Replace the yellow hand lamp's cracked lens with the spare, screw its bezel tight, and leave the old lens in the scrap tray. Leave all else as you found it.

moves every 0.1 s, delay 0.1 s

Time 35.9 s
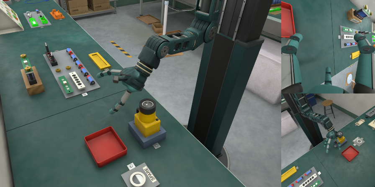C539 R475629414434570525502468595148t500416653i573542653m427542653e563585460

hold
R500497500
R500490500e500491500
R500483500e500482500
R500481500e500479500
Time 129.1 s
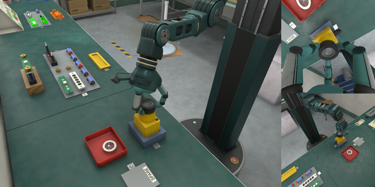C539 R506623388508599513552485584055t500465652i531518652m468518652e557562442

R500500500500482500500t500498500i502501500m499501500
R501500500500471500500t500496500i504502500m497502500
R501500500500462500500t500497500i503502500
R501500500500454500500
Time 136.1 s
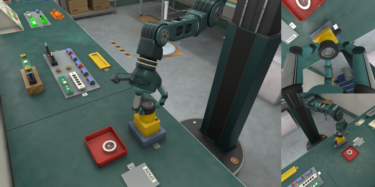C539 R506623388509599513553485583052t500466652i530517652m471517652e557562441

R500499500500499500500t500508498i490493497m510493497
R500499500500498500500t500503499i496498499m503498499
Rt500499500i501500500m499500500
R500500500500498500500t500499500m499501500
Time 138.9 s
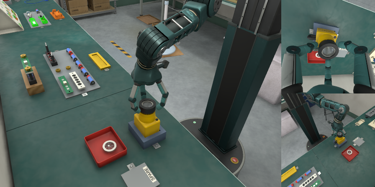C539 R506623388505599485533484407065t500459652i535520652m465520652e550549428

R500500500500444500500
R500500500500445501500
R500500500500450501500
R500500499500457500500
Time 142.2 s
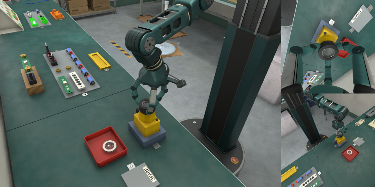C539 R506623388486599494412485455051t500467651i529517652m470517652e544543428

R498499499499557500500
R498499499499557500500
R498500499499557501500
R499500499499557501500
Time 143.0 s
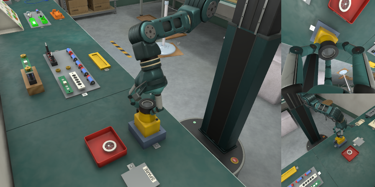C539 R506623388495599515466484593051t500467651i529517652m470517652e552558440

R499499500500546501500i472485486m529484486
R499499500500537501500
R499500501500528501500
R499499501500517501500
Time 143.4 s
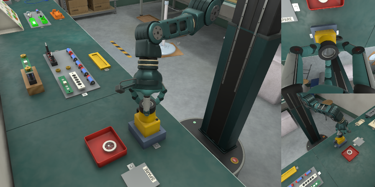C539 R506623388503599515514484598051t500467651i529517652m470517652e555560441

hold
hold
R500499501500504501500t500515495i478488491m523488491
R500499501500503501500t500505499i492496498m508496498
Rt500499500i501500500m499500500
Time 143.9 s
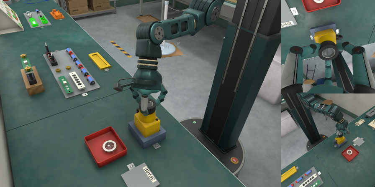C539 R506623388503599515517484597051t500467651i529517652m469518652e555561441

R500497501t500499500
R500489501t500499500i501501500m499501500
R500480501499502501500t500499500i501501500m499501500
R503474505494500505500t500495500i505503500m495503500
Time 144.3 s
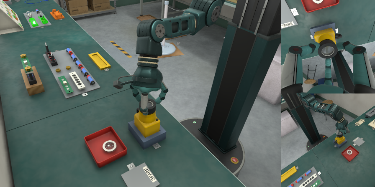C539 R506619388503599515520485597057t500464652i531518652m468519652e556561442

R508473509489498508500t500488500i510506500m491505500
R513477514487496510500t500484500i514508500m487508500
R515482516486496511500t500483500i515509500m486508500
R517487517485496512500
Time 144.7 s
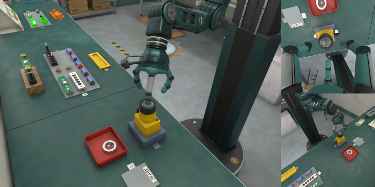C539 R510609392489599497516504599087t500448652i545526652m455526653e567570453

R517489517485496512500
R517491517486496512500
R517492517486496512500
R516491518487496512500
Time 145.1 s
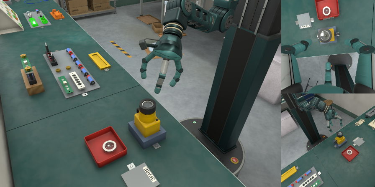C539 R517605399473593476508527596099t500442652i550529652m450529652e582577468

R516490517489497511500
R513491514492498508500
R510493510494498505500
R505496505
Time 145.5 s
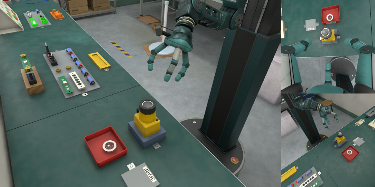C539 R522601404463585463500540592099t500442652i550529652m450529652e595578478

hold
hold
hold
hold
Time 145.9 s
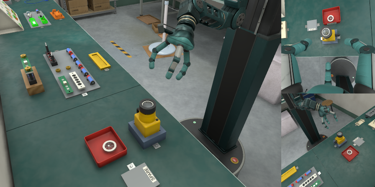C539 R522601404463585462500540591099t500442652i550529652m450529652e596578478

hold
hold
hold
hold
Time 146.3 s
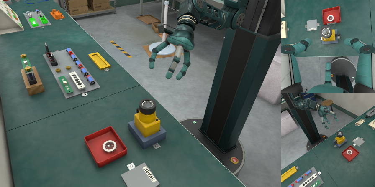C539 R522601405463585462500540591099t500442652i550529652m450529652e595578478

hold
hold
hold
hold
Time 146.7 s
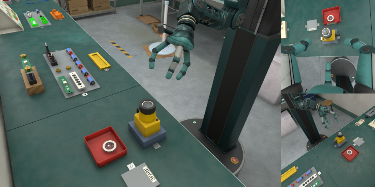C539 R522601405463585462500540591099t500442652i550529652m450529652e595578478

hold
hold
hold
hold
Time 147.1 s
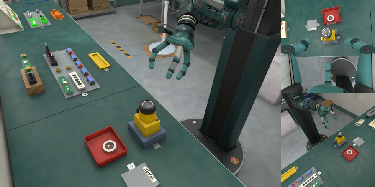C539 R522601405463585462500540591099t500442652i550529652m450529652e595578478

done
